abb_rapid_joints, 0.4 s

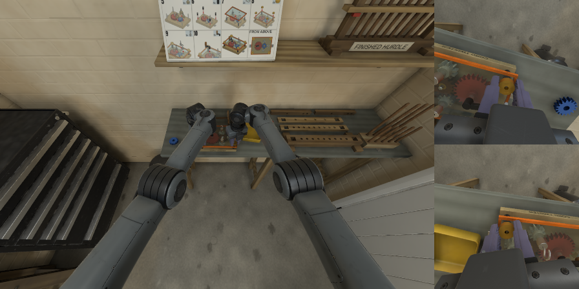R joints 71 -6 -11 15 -58 -81 -131, 674 -94 72, 0 0 -100, -32 95 0, 24. L joints 69 -19 0 15 55 -82 149, 675 84 73, 0 -1 -100, -10 100 -1, 26. Torso joints 667. Base. Head 0 56. Camera 231 0 708, 56 0 -83, 0 -100 0
T_ROB_R: MoveAbsJ [70.8,-6.3,-10.7,14.5,-58.4,-80.8,-131.0], vmax, fine, tool0;
T_ROB_R: g_MoveTo 24.0;
T_ROB_L: MoveAbsJ [69.4,-19.5,0.0,14.9,54.9,-82.3,149.2], vmax, fine, tool0;
T_ROB_L: g_MoveTo 25.7;
Set_torso [666.8];
Set_base [0.0,0.0,0.0];
Set_head [-0.1,56.0];

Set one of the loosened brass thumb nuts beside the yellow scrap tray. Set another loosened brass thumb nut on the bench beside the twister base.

T_ROB_R: MoveAbsJ [71.1,-6.0,-9.2,15.4,-60.5,-82.5,-121.5], vmax, fine, tool0;
T_ROB_R: g_MoveTo 14.7;
T_ROB_L: MoveAbsJ [69.5,-19.4,-1.7,16.1,55.8,-84.3,144.1], vmax, fine, tool0;
T_ROB_L: g_MoveTo 15.0;
Set_base [0.0,0.1,0.0];
